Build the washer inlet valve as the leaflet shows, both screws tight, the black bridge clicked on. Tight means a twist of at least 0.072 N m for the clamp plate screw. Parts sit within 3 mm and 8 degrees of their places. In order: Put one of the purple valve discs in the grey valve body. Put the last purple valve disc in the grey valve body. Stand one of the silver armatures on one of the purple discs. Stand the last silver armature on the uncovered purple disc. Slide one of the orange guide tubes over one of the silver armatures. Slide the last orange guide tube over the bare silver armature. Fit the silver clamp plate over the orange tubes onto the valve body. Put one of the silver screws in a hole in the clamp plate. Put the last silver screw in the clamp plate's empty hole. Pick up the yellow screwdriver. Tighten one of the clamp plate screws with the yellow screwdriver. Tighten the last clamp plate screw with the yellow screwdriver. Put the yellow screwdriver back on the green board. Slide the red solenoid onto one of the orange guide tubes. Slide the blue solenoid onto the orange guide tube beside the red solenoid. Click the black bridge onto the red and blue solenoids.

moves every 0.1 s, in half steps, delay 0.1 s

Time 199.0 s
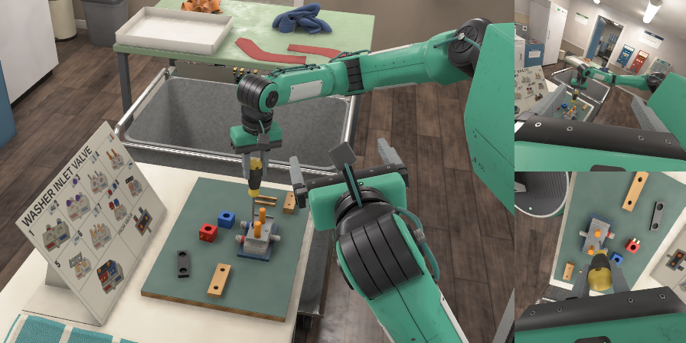C535 R507702534500600500405500468031e569665602 L532609418491507599597478510110e591680358

hold
R502494498
R504488498500490500500
R504488500498450500500
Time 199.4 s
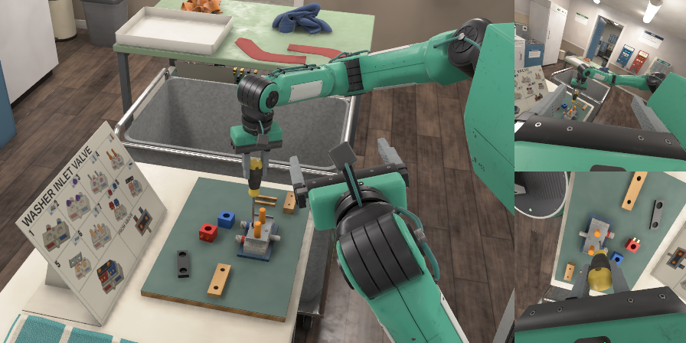C535 R507702534500600500406500466031e569665602 L531609418491507599597478510110e591680358

R504492500498408500500
R502496500500390500500
R502496500500386500500
R502496500500386500500
